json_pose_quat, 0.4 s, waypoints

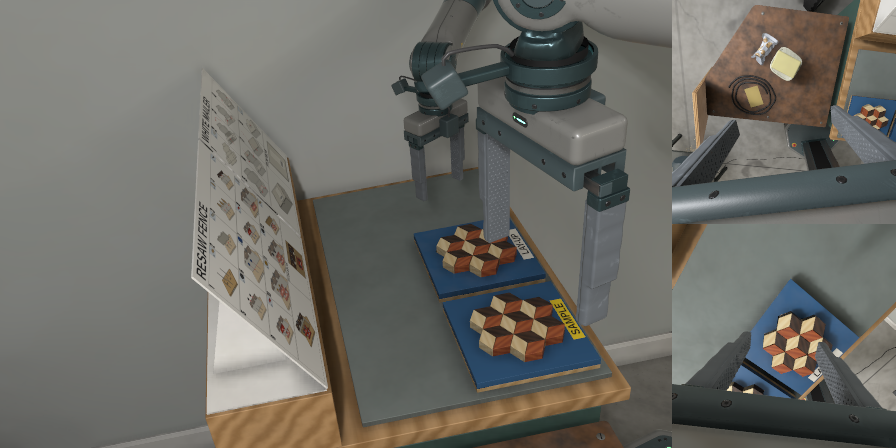R 383 -473 204, 0 0 -100, -96 -26 0, 90. L 646 197 550, 0 0 -100, 0 -100 0, 128. Base. Camera 965 610 955, -26 -79 -56, -91 39 -13
{"right": {"position": [0.383, -0.473, 0.204], "rotation": [0.001, -0.795, 0.607, 0.000], "gripper": 0.090}, "left": {"position": [0.646, 0.197, 0.550], "rotation": [0.000, -1.000, 0.000, 0.001], "gripper": 0.128}, "base": [0.000, 0.000, 0.000]}

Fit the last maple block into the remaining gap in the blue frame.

{"done": true}
